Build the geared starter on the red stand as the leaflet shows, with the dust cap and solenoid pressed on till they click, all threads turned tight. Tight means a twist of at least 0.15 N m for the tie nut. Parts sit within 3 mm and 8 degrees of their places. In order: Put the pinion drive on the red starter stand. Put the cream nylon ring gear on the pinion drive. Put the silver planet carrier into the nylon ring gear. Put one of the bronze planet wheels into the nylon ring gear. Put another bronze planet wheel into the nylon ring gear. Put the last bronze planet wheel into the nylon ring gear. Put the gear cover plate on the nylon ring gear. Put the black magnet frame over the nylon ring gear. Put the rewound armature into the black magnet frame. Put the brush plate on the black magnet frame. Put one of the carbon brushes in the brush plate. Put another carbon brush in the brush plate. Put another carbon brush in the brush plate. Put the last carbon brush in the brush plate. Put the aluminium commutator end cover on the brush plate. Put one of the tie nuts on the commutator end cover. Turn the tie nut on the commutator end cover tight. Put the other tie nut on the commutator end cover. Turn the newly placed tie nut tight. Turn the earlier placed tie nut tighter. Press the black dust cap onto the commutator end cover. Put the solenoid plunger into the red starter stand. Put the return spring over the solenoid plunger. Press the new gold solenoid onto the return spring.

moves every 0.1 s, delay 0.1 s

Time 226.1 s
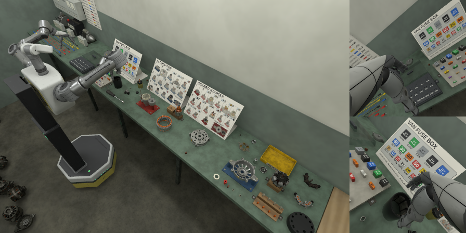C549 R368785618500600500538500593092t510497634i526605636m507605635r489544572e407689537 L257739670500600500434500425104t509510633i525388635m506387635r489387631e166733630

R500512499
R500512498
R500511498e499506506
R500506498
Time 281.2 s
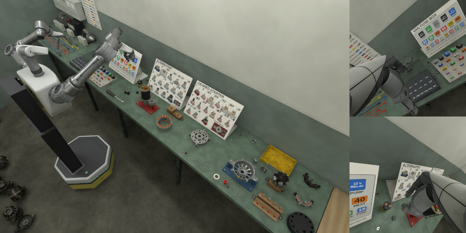C549 R409740615504600499600496503010t515532634i516568635m507547580r489543572e393672530 L251739667500600500434500425104t509510633i525388635m506387635r489387631e160733627

R485498524501481500500
R485498524501481500500
R486498524502481500500e497504509
R486498525502481500500
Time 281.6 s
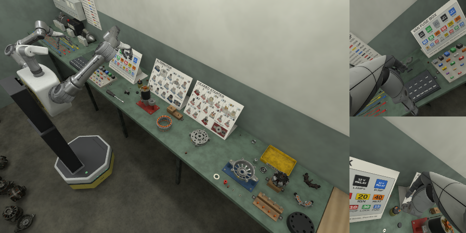C549 R402739629505600500594495535010t515532634i516568635m507547580r489543572e391673534 L251739667500600500434500425104t509510633i525388635m506387635r489387631e160733627

R486498524501481500500
R486498524501481500500
R485498524502481500500
R485498524502481500500
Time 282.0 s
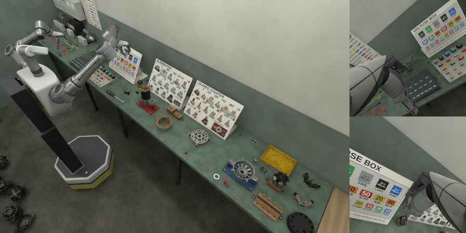C549 R396739639505600502582495558010t515532634i516568635m507547580r489543572e391676537 L251739667500600500434500425104t509510633i525388635m506387635r489387631e160733627

R486497524501482500500
R486498525501482501500
R486499525502481501500
R486498524502481500500
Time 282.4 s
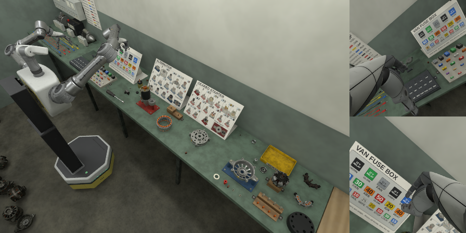C549 R389738651504600504562495578010t515532634i516568635m507547580r489543572e390681542 L251739667500600500434500425104t509510633i525388635m506387635r489387631e160733627

R487498523502482500500
R487498521501483501500
R490498517501486501500
R492499513501489500500
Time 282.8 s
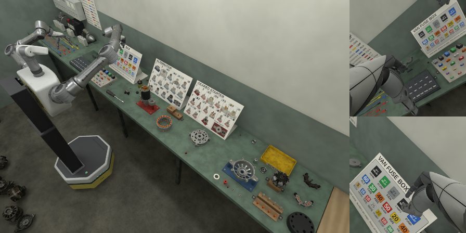C549 R383737662503600505537494593010t515532634i516568635m507547580r489543572e389689550 L251739667500600500434500425104t509510633i525388635m506387635r489387631e160733627

R494499509502492500500
R495499506501494500500
R499498502501497500500
R500499499
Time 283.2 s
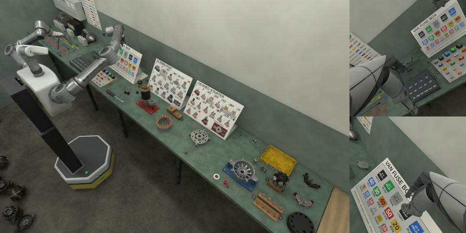C549 R381737666503600506528493596010t515532634i516568635m507547580r489543572e388692552 L251739667500600500434500425104t509510633i525388635m506387635r489387631e160733627

hold
R500499498
hold
B502493500
B505482500
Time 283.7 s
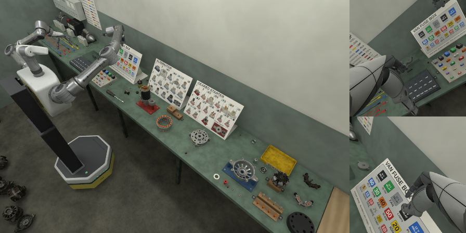C549 R381737666503600507528493596010t515532634i516568635m507547580r489543572e388692552 L251739667500600500434500425104t509510633i525388635m506387635r489387631e160733627

B508470500
B511459499
B513450498
B515444498
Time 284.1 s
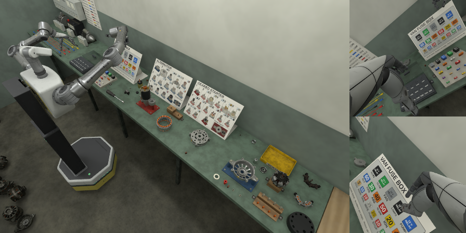C549 R392737661503600507528493596010t515532634i516568635m507547580r489543572e400692546 L262739661500600500433500425104t509510633i525388635m506387635r489387631e172732621

R498499499 B516440499
B516440499
B515442499
B514448499
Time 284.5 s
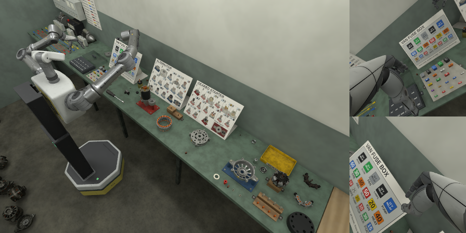C549 R417737648503600507529493596010t515532634i516568635m507547580r489543572e423692534 L287739649500600500433500426104t509510633i525388635m506387635r489387631e196733610

B512455499
B509465499
B506476499
B503489499
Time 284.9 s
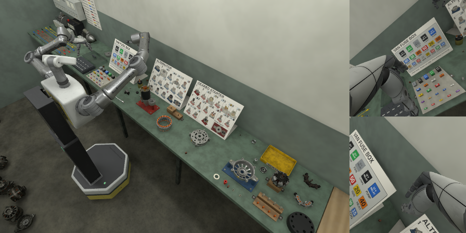C549 R436737638502600507529493595010t515532634i516568635m507547580r489543572e441692524 L307739639500600500433500426104t509510633i525388635m506387635r489387631e214733600

hold
hold
hold
hold
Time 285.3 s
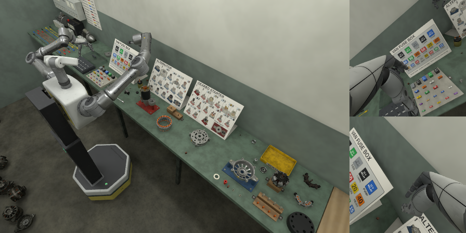C549 R437737637503600507529493595010t515532634i516568635m507547580r489543572e444692523 L308739639500600500433500426104t509510633i525388635m506387635r489387631e217733599

hold
hold
hold
hold
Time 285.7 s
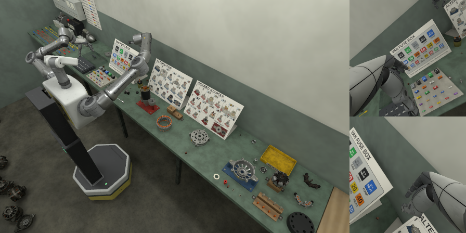C549 R439737636503600507529493595010t515532634i516568635m507547580r489543572e444692523 L309739638500600500433500426104t509510633i525388635m506387635r489387631e217733599

R500511499
R501525498500501500500
R501537499
R500543500500501501500
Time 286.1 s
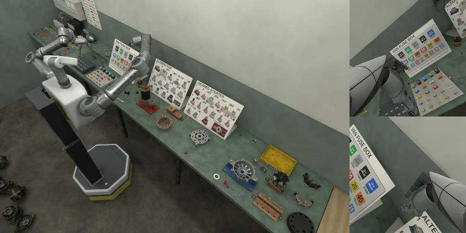C549 R438743637503600507529493595010t515532634i516568635m507547580r489543572e445695523 L308739638500600500433500426104t509510633i525388635m506387635r489387631e217733599

R499547500
R499549499501501500500
R500549499
R500549498500501500500
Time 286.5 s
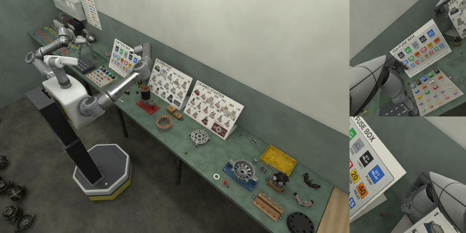C549 R438766638502600507531493595010t515532634i516568635m507547580r489543572e447706525 L309739638500600500433500426104t509510633i525388635m506387635r489387631e217733599

R500549498
R500549498
R499546498
R500540498
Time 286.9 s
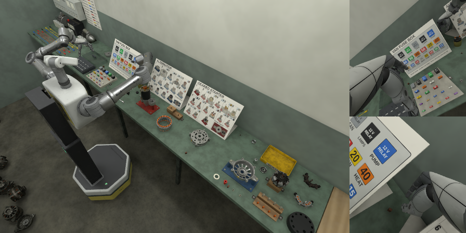C549 R438786638502600506532493595010t515532634i516568635m507547580r489543572e447715527 L309739638500600500433500426104t509510633i525388635m506387635r489387631e217733599

R500532498
R500523498
R500512498
hold
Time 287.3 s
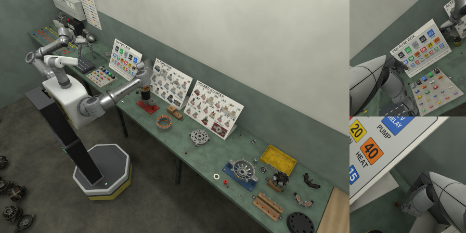C549 R438801638502600506532493595010t515532634i516568635m507547580r489543572e446723529 L309739638500600500433500426104t509510633i525388635m506387635r489387631e217733599

hold
hold
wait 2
R501498498
hold
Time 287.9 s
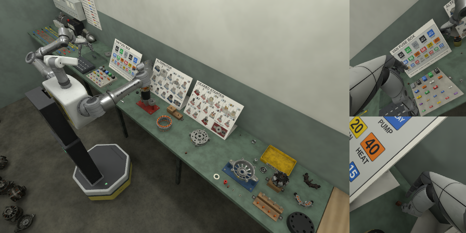C549 R438802637502600507532493595010t515532634i516568635m507547580r489543572e446724529 L309739638500600500433500426104t509510633i525388635m506387635r489387631e217733599

hold
hold
R496506499
R493514500
R495516500
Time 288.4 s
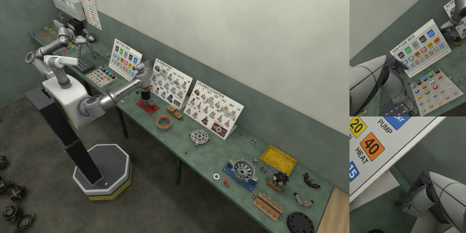C549 R437804638502600506532493595010t515532634i516568635m507547580r489543572e445726530 L309739638500600500433500426104t509510633i525388635m506387635r489387631e217733599

R498513499
R499507498
hold
hold
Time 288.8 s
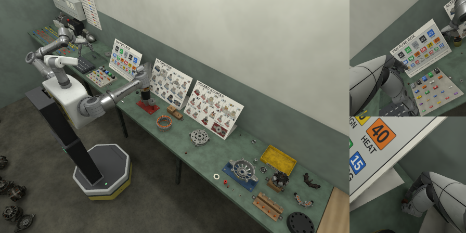C549 R437809638502600506532493595010t515532634i516568635m507547580r489543572e444728531 L309739638500600500433500426104t509510633i525388635m506387635r489387631e217733599

Rt500502500i500498500
Rt501505500i501495500
hold
Rt501504500i501495500
Rt500504500i500495500
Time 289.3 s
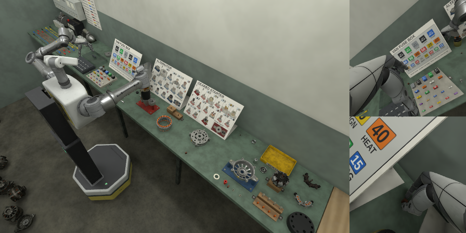C549 R437809638502600507532493595004t516536634i517564636m507547580r489543572e444728531 L309739638500600500433500426104t509510633i525388635m506387635r489387631e217733599

Ri500495500
Rt500504500i500495500
Rt500501499i500498499
Rt500505498i501494497m500500498r500500498
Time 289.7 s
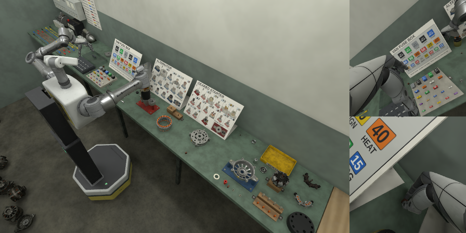C549 R437809638502600507532493595000t517538634i517560636m507547580r489543572e444728531 L309739638500600500433500426104t509510633i525388635m506387635r489387631e217733599

Rt500505498m500500496r500500497
Rt501506499r500500497
Ri501495499m500500497r500500497
Rm500500497r500500497
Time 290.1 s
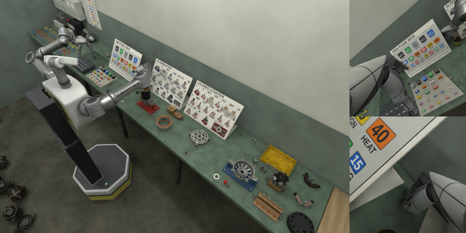C549 R437809638502600507532493595000t517539634i518559635m507547577r489543569e444728531 L309739638500600500433500426104t509510633i525388635m506387635r489387631e217733599

Rm500500497r500500497
hold
Rt500505498m500500498r500501498
hold
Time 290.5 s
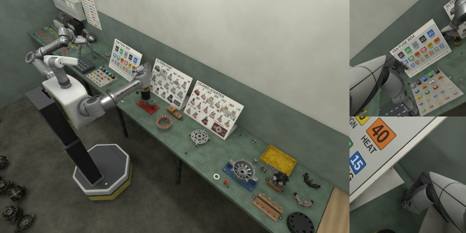C549 R437809638502600507532493595000t517539634i518559636m507547573r489543565e444728531 L309739638500600500433500426104t509510633i525388635m506387635r489387631e217733599

R500497498
R500486498
R500472498500501500500
R500459496
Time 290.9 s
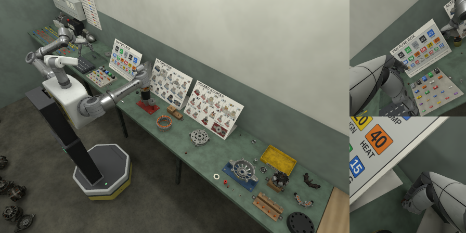C549 R437805638502600507532493595000t517539634i518559636m507547572r489544564e444726530 L309739638500600500433500426104t509510633i525388635m506387635r489387631e217733599

R500452493500502500500
R501451485500506500500e504461491
R502452477500510500500
R503457468499513500500
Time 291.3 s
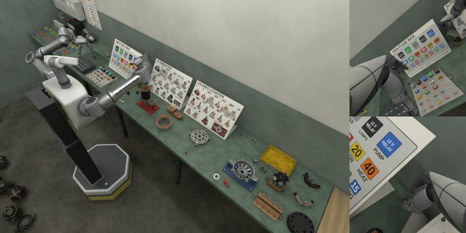C549 R437785634503600507538492592000t517539634i518559636m507547572r489544564e447712527 L309739638500600500433500426104t509510633i525388635m506387635r489387631e217733599

R504463461499516501500
R504471458499518501500
R504476456498518500500
R504479456498518500500
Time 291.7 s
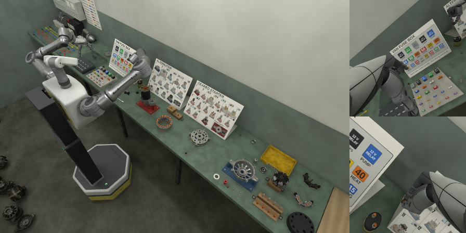C549 R438770617504600507559492580000t517539634i518559636m507547572r489544564e450693517 L309739638500600500433500426104t509510633i525388635m506387635r489387631e217733599

R504479456499519500500
R504479456498519500500
R504479455498519500500
R504479456498519500500
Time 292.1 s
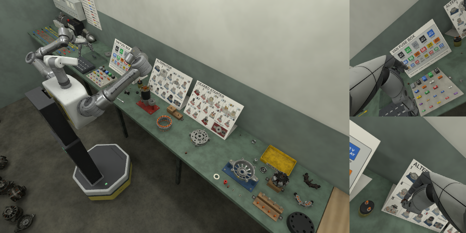C549 R440760596505600505581492558000t517539634i518559636m507547572r489544564e451679505 L309739638500600500433500426104t509510633i525388635m506387635r489387631e217733599

R504479456498519501500
R504479456498519501500
R505479456499519500500
R505479456499519500500
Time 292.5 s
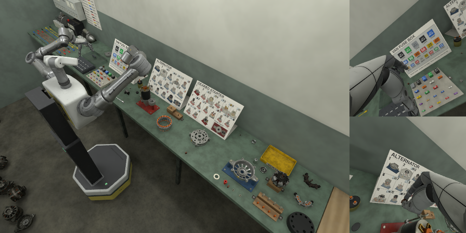C549 R442752580506600504593494536000t517539634i518559636m507547572r489544564e451673497 L309739638500600500433500426104t509510633i525388635m506387635r489387631e217733599

R504481456498519500500e497484480
R504490459498518500500e498488484
R503501463498516500500
R503514476498510501500
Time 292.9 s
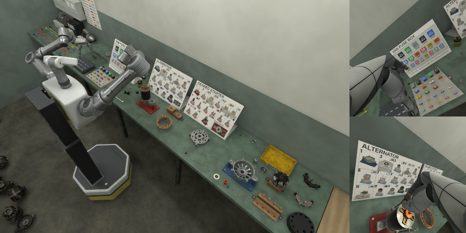C549 R443746562506600502599494510000t517539634i518559636m507547572r489544564e451666487 L308739638500600500433500426104t509510633i525388635m506387635r489387631e217733599

R502521489499505501500
R501515496499502500500
R500505498
hold
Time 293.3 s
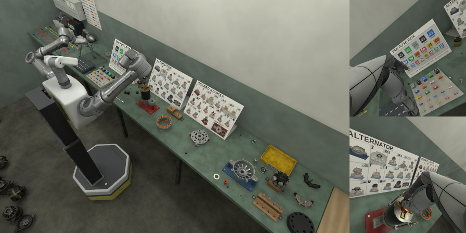C549 R444753558506600500600494503000t517539634i518559636m507547572r489544564e452668487 L309739639500600500433500426104t509510633i525388635m506387635r489387631e217733599

hold
hold
R501501499500499500500
R502503500
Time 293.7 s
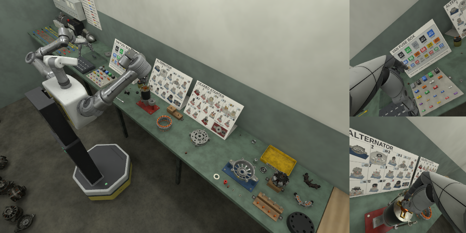C549 R444753557506600500600494503000t517539634i518559636m507547572r489544564e452668487 L309739638500600500433500426104t509510633i525388635m506387635r489387631e217733599

R501504500501499500500
R500504499
R500503497
R500503497
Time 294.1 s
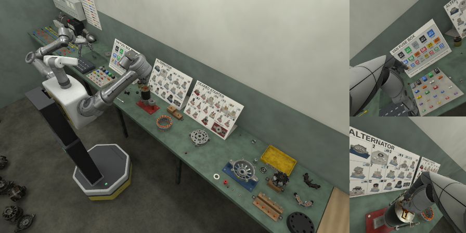C549 R444755558506600501600494505000t517539634i518559636m507547572r489544564e453669487 L309739638500600500433500426104t509510633i525388635m506387635r489387631e217733599

R501504497
R501504498
R500504498
R499504498
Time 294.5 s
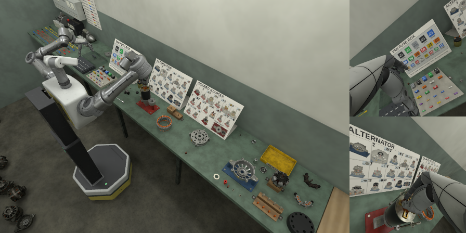C549 R444757558506600501600494505000t517539634i518559636m507547572r489544564e453670488 L309739638500600500433500426104t509510633i525388635m506387635r489387631e217733599

R500504498
R500504498
hold
hold
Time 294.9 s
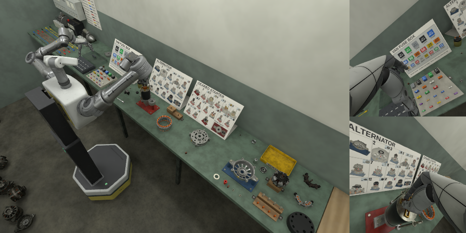C549 R444759557506600501600494505000t517539634i518559636m507547572r489544564e454671489 L309739638500600500433500426104t509510633i525388635m506387635r489387631e217733599

R500499499
hold
Rt501504499i500496499r500501500
Rt500501500i500499500r500501500
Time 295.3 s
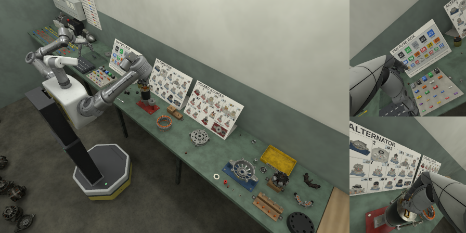C549 R444759558506600501600494505000t517539634i518559636m507547572r489545564e454671489 L309739638500600500433500426104t509510633i525388635m506387635r489387631e217733599

Rt500499500i500501500r500499500
Rr500499500
Rt500499500
Rt500499500i500501500
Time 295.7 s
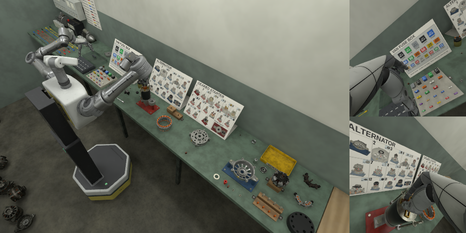C549 R444759558506600501600494505000t516537634i518560636m507547572r489544564e454671489 L309739638500600500433500426104t509510633i525388635m506387635r489387631e217733599

Rt500498500i500503500
hold
Ri499504500m500500502r500500502
Rm500499504r500499505
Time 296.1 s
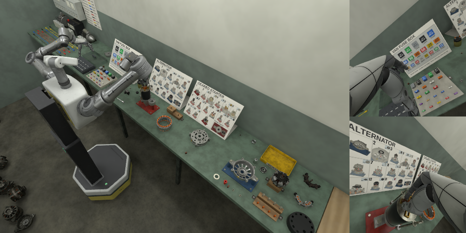C549 R444759558506600501600494505003t516536634i518563636m507547572r489544564e454671489 L309739638500600500433500426104t509510633i525388635m506387635r489387631e217733599

Rt500501500m500498504r500499505
Rm500499504r500500504
Rr500500503
Rm500501502
Rm500501502
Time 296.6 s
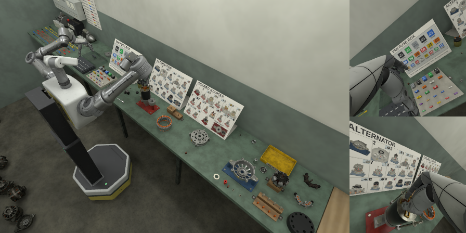C549 R444759558506600501600494505003t516536634i517565636m507546578r489543571e454671489 L309739638500600500433500426104t509510633i525388635m506387635r489387631e217733599

R500498498
R500488498
R500476498
R500465498e493485488
R501461499500498500500t500498500i500501500e493484484
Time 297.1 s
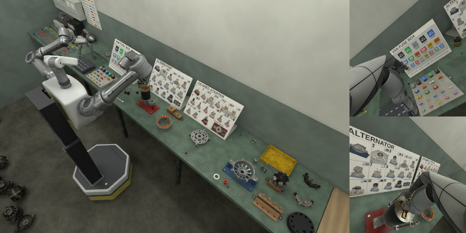C549 R444754557506600501600494505004t516536634i517565636m507547580r489543571e453669486 L309739638500600500433500426104t509510633i525388635m506387635r489387631e217733599

R505473499500492501500t499495500i499505500
R508488499499486502500
R511498499499483502500
R510503499500483502500
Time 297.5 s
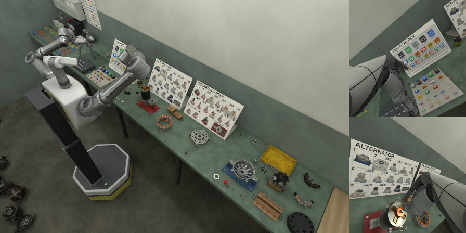C549 R446742558504600501598496519010t515532634i516569636m507547580r489543571e454666475 L308739638500600500433500426104t509510633i525388635m506387635r489387631e217733599

R508504499500485502500
R507503499500487502500
R506503499500489501500
R505502499500492501500
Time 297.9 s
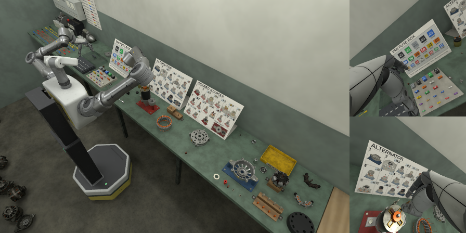C549 R450744558501600500591499541011t515532634i516570636m507547580r489543571e458670469 L309739638500600500433500426104t509510633i525388635m506387635r489387631e217733599

R503501499
hold
hold
hold
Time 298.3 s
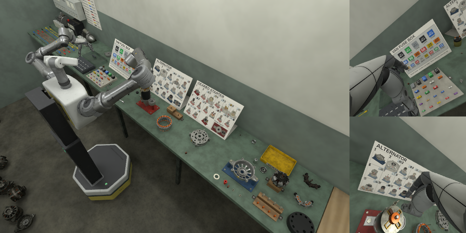C549 R451744558500600500589500545011t515532634i516570636m507547580r489543571e459671468 L309739638500600500433500426104t509510633i525388635m506387635r489387631e217733599

hold
hold
R500500498500499500500
hold
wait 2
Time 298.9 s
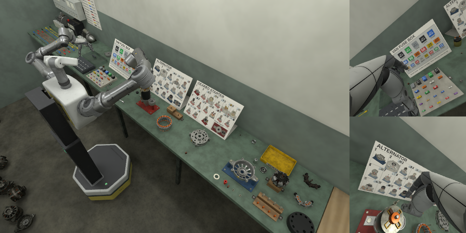C549 R451745558500600500589500546011t515532634i516570636m507547580r489543571e459671467 L309739638500600500433500426104t509510633i525388635m506387635r489387631e217733599

B500499500
B499495500
B498491500
B497486500
B497481500
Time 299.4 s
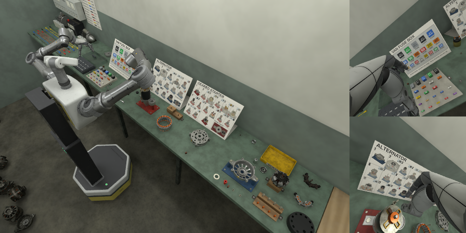C549 R452745556500600500589500546011t515532634i516570636m507547580r489543571e461671464 L310739636500600500433500426104t509510633i525388635m506387635r489387631e220733596

L501498497 B496476500
B494472499
B493467499
B493463500
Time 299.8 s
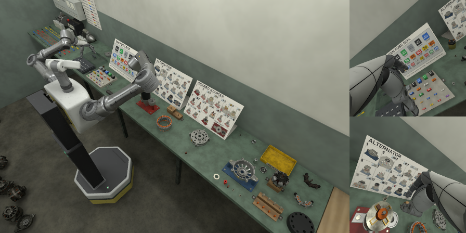C549 R458745548500600500589500546011t515532634i516570636m507547580r489543571e466671457 L316739629500600500433500426104t509510633i525388635m506387635r489387631e225733590

B493459500
B492455500
B491451500
B490447500
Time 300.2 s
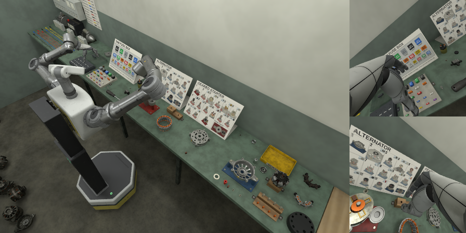C549 R469745534500600500589500546011t515532634i516570636m507547580r489543571e477671442 L327739614500600500433500426104t509510633i525388635m506387635r489387631e236733575

B489444499
B489442499
B489439500
B488436500
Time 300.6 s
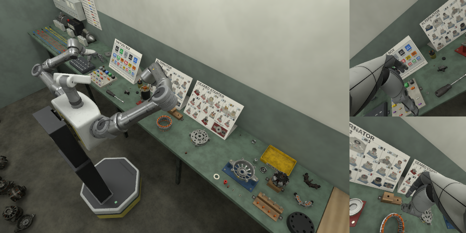C549 R486744511500600500589500546011t515532634i516570636m507547580r489543571e496671417 L345739591500600500433500426104t509510633i525388635m506387635r489387631e255733550

B487433500
B487432499
B487431499
B487429500
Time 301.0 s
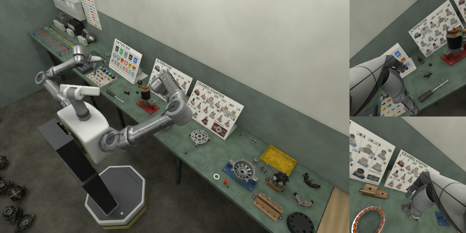C549 R502745490500600500589500546011t515532634i516570636m507547580r489543571e510671399 L361739570500600500433500426104t509510633i525388635m506387635r489387631e269733532

B486428500
B486428499
B486428499
B486427500
